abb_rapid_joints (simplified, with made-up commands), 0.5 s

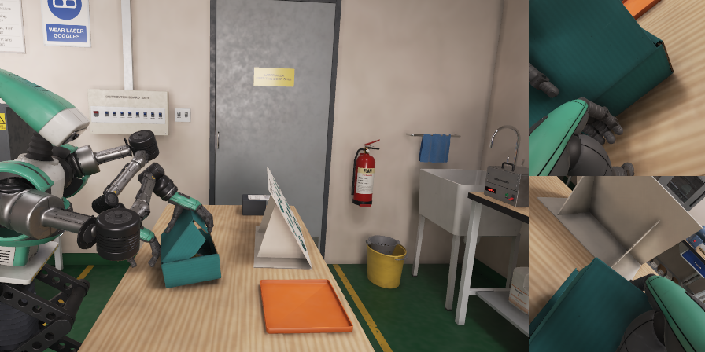R joints 91 30 -74 117 43 -96 77, 512 -8 120, 9 0 -100, 100 2 9, 96, tips 13 -29 115, 21 106 124, 4 105 126, -13 100 122, -29 104 102. L joints 121 13 -112 131 58 -84 124, 360 -38 26, 0 0 -100, -100 -1 0, 37, tips 15 -19 124, 21 -74 126, 4 -68 125, -13 -74 122, -28 -77 110. Torso joints 169. Base. Camera 463 -1232 546, 22 95 -20, 97 -22 3
T_ROB_R: MoveAbsJ [90.9,29.7,-74.3,116.8,43.1,-96.0,76.5], v10, fine, tool0;
T_ROB_R: g_MoveTo 96.0;
T_ROB_R: Set_thumb [13.4,-28.6,115.2];
T_ROB_R: Set_index [21.0,105.9,124.1];
T_ROB_R: Set_middle [4.1,104.8,125.9];
T_ROB_R: Set_ring [-12.9,100.5,122.0];
T_ROB_R: Set_little [-28.5,103.8,102.0];
T_ROB_L: MoveAbsJ [120.6,12.9,-112.3,131.2,58.5,-84.1,124.1], v10, fine, tool0;
T_ROB_L: g_MoveTo 36.6;
T_ROB_L: Set_thumb [15.0,-19.5,124.1];
T_ROB_L: Set_index [20.6,-73.9,125.9];
T_ROB_L: Set_middle [3.8,-68.2,124.7];
T_ROB_L: Set_ring [-12.9,-74.4,121.9];
T_ROB_L: Set_little [-27.8,-76.9,109.6];
Set_torso [169.4];
Set_base [0.0,0.0,0.0];

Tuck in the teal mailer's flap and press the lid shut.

T_ROB_R: MoveAbsJ [90.3,28.6,-75.5,110.7,45.4,-92.8,74.5], v50, fine, tool0;
T_ROB_R: Set_thumb [14.0,-4.7,125.3];
T_ROB_R: Set_index [21.2,104.7,124.9];
T_ROB_R: Set_middle [4.1,104.6,125.9];
T_ROB_R: Set_ring [-12.8,100.2,121.9];
T_ROB_R: Set_little [-28.2,104.0,101.9];
T_ROB_L: MoveAbsJ [120.7,13.5,-112.2,130.6,58.9,-83.4,123.1], v10, fine, tool0;
T_ROB_L: g_MoveTo 42.5;
T_ROB_L: Set_thumb [15.5,-19.3,124.0];
T_ROB_L: Set_middle [4.0,-79.9,125.6];
T_ROB_L: Set_ring [-12.8,-74.5,121.9];
T_ROB_L: Set_little [-27.7,-77.1,109.6];
